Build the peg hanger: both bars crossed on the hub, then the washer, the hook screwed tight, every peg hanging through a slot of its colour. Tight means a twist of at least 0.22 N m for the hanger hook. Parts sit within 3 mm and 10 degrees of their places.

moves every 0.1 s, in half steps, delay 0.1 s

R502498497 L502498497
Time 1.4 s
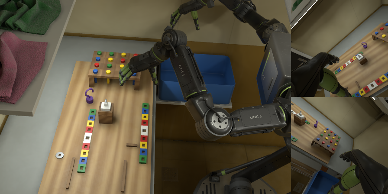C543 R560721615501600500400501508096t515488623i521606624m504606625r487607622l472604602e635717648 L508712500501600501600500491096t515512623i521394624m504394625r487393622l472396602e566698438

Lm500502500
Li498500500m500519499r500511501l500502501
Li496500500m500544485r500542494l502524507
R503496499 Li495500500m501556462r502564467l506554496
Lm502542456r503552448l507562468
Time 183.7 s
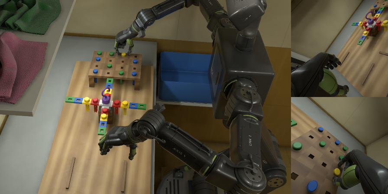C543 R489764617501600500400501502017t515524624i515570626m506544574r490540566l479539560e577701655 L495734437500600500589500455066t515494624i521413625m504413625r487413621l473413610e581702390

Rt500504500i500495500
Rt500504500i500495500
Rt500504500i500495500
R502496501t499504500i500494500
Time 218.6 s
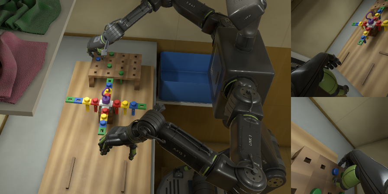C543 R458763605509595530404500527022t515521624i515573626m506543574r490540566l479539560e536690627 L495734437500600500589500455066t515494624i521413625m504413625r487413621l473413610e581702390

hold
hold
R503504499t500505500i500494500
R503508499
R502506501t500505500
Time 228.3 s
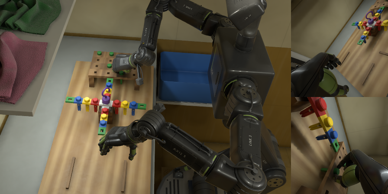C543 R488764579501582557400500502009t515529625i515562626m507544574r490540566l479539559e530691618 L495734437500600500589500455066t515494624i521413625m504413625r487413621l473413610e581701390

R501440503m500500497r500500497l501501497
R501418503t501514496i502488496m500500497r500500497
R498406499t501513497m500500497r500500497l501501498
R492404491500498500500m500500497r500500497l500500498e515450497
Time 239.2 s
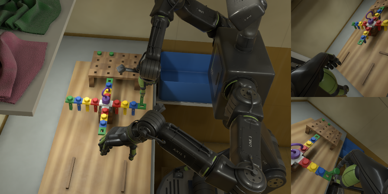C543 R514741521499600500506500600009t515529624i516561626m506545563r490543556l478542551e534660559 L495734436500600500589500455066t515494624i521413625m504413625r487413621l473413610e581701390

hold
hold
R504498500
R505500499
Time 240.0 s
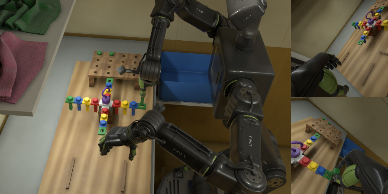C543 R514743521500600500505500600009t515529624i516561626m506545563r490543556l478542551e534660558 L495734437500600500589500455066t515494624i521413625m504413625r487413621l473413610e581701390

R502506504
R502506501
R502506501
hold
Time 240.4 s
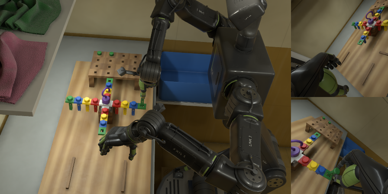C543 R514745521500600500505500600008t516529624i516561626m506545563r490543556l478542551e534660557 L495734437500600500589500455066t515494624i521413625m504413625r487413621l473413610e581701390

hold
R502500504
R502512504
R501526503
R502540501
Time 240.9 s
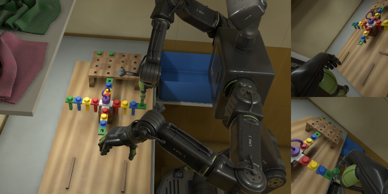C543 R514746522500600500505500600008t516529624i516561626m506545563r490543556l478542551e534660557 L495734437500600500589500455066t515494624i521413625m504413625r487413621l473413610e581701390

R501548503
R502542504
R502528504
R503514502
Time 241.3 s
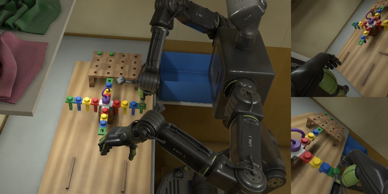C543 R514757522500600500505500600008t516529624i516561626m506545563r490543556l478542551e534664552 L495734437500600500589500455066t515494624i521413625m504413625r487413621l473413610e581701390

hold
hold
hold
R502496501t501507498i500493498
R502494501t501500500i500499500
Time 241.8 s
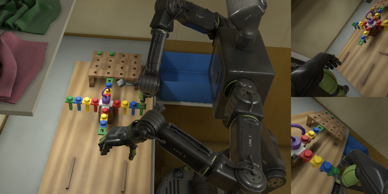C543 R514758522500600500506500600008t516529624i516561626m506545563r490543556l478542551e534664551 L495734437500600500589500455066t515494624i521413625m504413625r487413621l473413610e581701390

Rt500498500i500502500
R502492504t500496500i500504500
R499482509t499491500i500512500m500500502r500499502l500499501
R494468515i499511500m500497504r501496503l501498505e495494525
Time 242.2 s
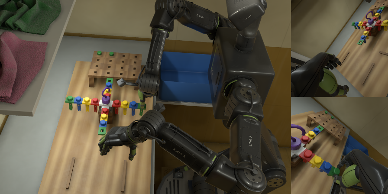C543 R514756522500600500505500600013t516526624i516564626m506545563r490543556l478542551e534663552 L495734437500600500589500455066t515494624i521413625m504413625r487413621l473413610e581701390

R484458532500494500500t499496500i499507500m500499506r500499505l500499503e487494550
R476456553500484500500m500500506r500499503l501499506e482496575
R471476578500472500500t500501500i500499500m500500506r500500506l501499504e473510600
R466502596500462500500t500501500m500500505r500499505e477518609
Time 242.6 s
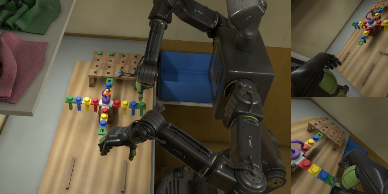C543 R510748530500600500497500600023t515520625i515573626m506544569r490541561l478540556e530662569 L495734437500600500589500455066t515494624i521413625m504413625r487413621l473413610e581701390

R465514602500458500500m500499503r500500505e490512605
R466516600501458498500m500500502r500500502l500500501e497518606
R467514598502460501500r500500501e505518607
R466514600502460501500e519512603
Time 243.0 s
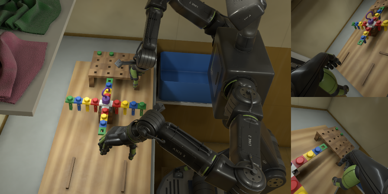C543 R501752552500600500467500594022t515521625i515573626m506543573r490540566l479539559e529666594 L495734437500600500589500455066t515494624i521413625m504413625r487413621l473413610e581701390

R464512599500456500500e529520611
R462512598500452500500e535544628
R460514597500448500500e547566635
R457514600500444500500e564568629
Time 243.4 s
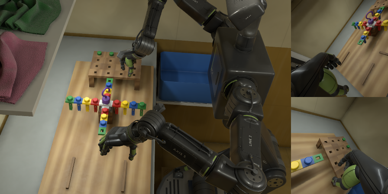C543 R492755573500600500437501578022t515521625i515573626m506543574r490540566l478539559e537675621 L495734437500600500589500455066t515494624i521413625m504413625r487413621l473413610e581701390

R457512600502444501500e575568615
R458510598501444503500e580566597
R458512598501444503500e581558579
R456512597500444500500
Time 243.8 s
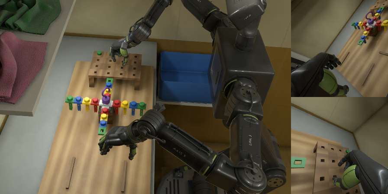C543 R483758595501600500411501545022t515521625i515573626m506543574r490540566l478539559e554688643 L495734437500600500589500455066t515494624i521413625m504413625r487413621l473413610e581701390

R459512592500446500500
R465512581500450500500
R478514559499464502500
R490512538501480503500e515524511
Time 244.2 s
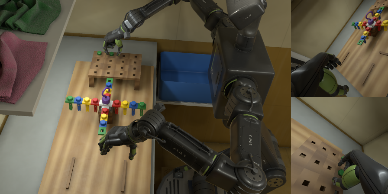C543 R474761614501600500400501508022t515521625i515573626m506543574r490540566l478539559e563693649 L495734437500600500589500455066t515494624i521413625m504413625r487413621l473413610e581702390

R499508518501492503500
hold
R503498499500500500500
hold
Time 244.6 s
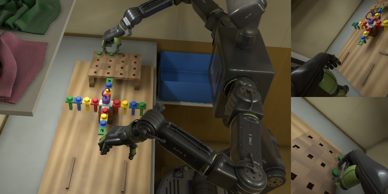C543 R474763617500600500400500502022t515521625i515573626m506543574r490540566l478539559e565696650 L495734437500600500589500455066t515494624i521413625m504413625r487413621l473413610e581701390

hold
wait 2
R501498498
hold
hold
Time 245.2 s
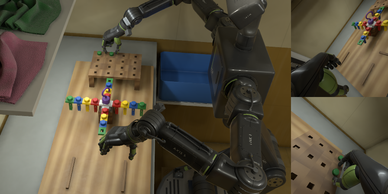C543 R474763617500600500400500502022t515521625i515573626m506543574r490540566l478539559e564696650 L495734437500600500589500455066t515494624i521413625m504413625r487413621l473413610e581701390

R503498499
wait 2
R503504499t500505500i500492500
R503508499
R503506499t500505500i500492499
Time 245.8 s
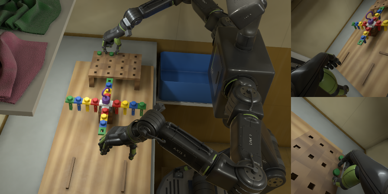C543 R474764617500600500400500502018t515523625i515569626m506543574r490540566l478539559e564696650 L495734437500600500589500455066t515494624i521413625m504413625r487413621l473413610e581701390

Rt500505500i501492499
Rt500505500i501493500
Rt500505500i500495500
Rt500503499i500498499
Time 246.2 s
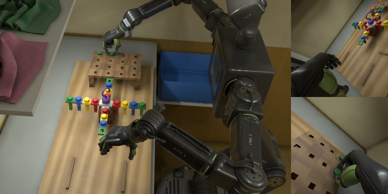C543 R474765617500600500400500502009t515528625i516562626m506543574r490540566l478539559e564696650 L495734437500600500589500455066t515494624i521413625m504413625r487413621l473413610e581701390

R503496499t501508498i501493497m500500498r500500498l500500499
R502484501t501513496i502488495m500500497r500500497l501500497
R502464501
R502438501t501514496i502488496m500500497r500500497
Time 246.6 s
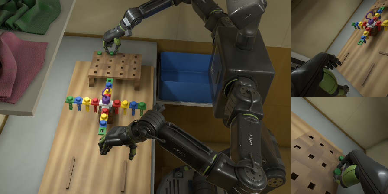C543 R474763617500600500400500502008t515529624i516561625m506543572r490540564l479539557e564696650 L495734437500600500589500455066t515494624i521413625m504413625r487413621l473413610e581701390

R502418501m500500497r500500497l501501498
R500406500m500500497l501500498
R501404494m500500497r500500497l500500498e503466495
R503414471m500500497l500500498e494462490
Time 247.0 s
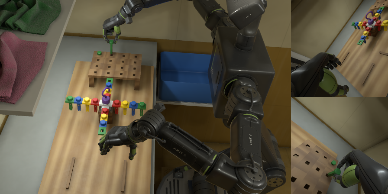C543 R474742616500600500400500502008t515530624i516561625m506543568r490540560l479540555e567690650 L495734437500600500589500455066t515494624i521413625m504413625r487413621l473413610e581701390

R504432445e481470485
R505470420t501513497i501487496m500500497r500501498l500501498e466476478
R505506404
R506522397
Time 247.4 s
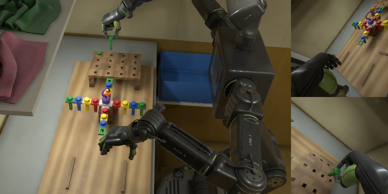C543 R475735600500600500400500502008t515529624i515561625m507544564r490541558l479540552e561685646 L495734437500600500589500455066t515494624i521413625m504413625r487413621l473413610e581702390

R505524395i502487496m500501498r500501498l500501499
R505520395499498502500e443482455
R507516396e440480447
R507510400m500501500r499501499e443482447
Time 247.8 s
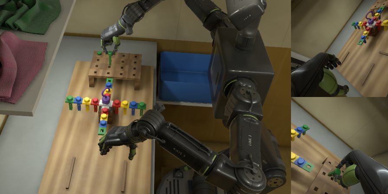C543 R475740577500600500400500501008t515529625i515561625m507545563r490541556l478541551e548681636 L495734437500600500589500455066t515494624i521413625m504413625r487413621l473413610e581702390

R504508408e447486444
R503508435
R503508463498500499500
R504504486
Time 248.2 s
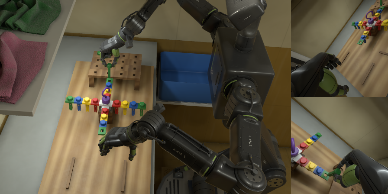C543 R476742562500600500400500501009t515529625i515561625m507545563r490542556l478542551e540679627 L495734436500600500589500455066t515494624i521413625m504413625r487413621l473413610e581702390

hold
R502498504
hold
hold
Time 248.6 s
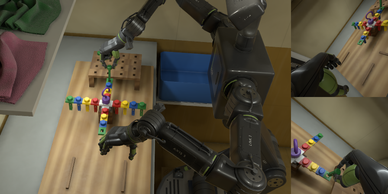C543 R476742561500600500400500501009t515529625i515561625m507545563r490542556l478542551e539680626 L495734437500600500589500455066t515494624i521413625m504413625r487413621l473413610e581702390

hold
hold
R502498504
hold
R502498504
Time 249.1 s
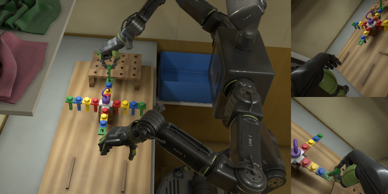C543 R476742562500600500400500501009t515529625i515561625m507545563r490542556l478542551e539680627 L495734437500600500589500455066t515494624i521413625m504413625r487413621l473413610e581702390

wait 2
R503500502
R504504500
R504508500
R502510504
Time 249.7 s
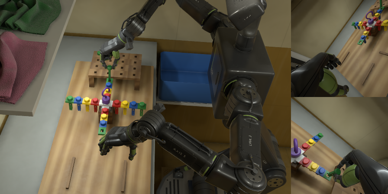C543 R476744561500600500400500501009t515529625i515561625m507545563r490542556l478542551e539680627 L495734437500600500589500455066t515494624i521413625m504413625r487413621l473413610e581702390

R501510505
R500508504
R501506503
R502506501
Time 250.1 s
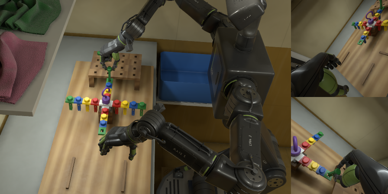C543 R476746562500600500400500501009t515529625i515561625m507545563r490542556l478542551e539681627 L495734437500600500589500455066t515494624i521413625m504413625r487413621l473413610e581702390

R503506502
R503504502
hold
hold
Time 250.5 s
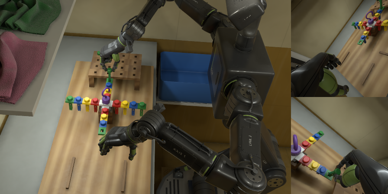C543 R476747562500600500400500501009t515529625i515561625m507545563r490542556l478542551e539682627 L495734437500600500589500455066t515494624i521413625m504413625r487413621l473413610e581702390

R502512501
R503528499
R503542499
R502548501e490520497
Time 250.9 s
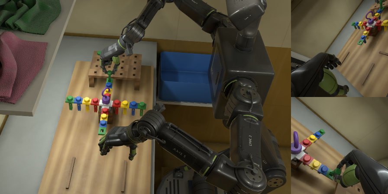C543 R476753561500600500400500501009t515529625i515561625m507545563r490542556l478542551e537685626 L495734437500600500589500455066t515494624i521413625m504413625r487413621l473413610e581702390

R503542502e491516495
R503528502e493512496
R503512502
R502502501
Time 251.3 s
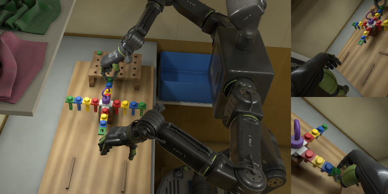C543 R476760562500600500400500502009t515529625i515561625m507545563r490542556l478542551e536687626 L495734437500600500589500455066t515494624i521413625m504413625r487413621l473413610e581702390

hold
hold
Rt501510497i501490497r500501500
R503496502t500503499i500497499
R503494502t500499500i500501500r500499500
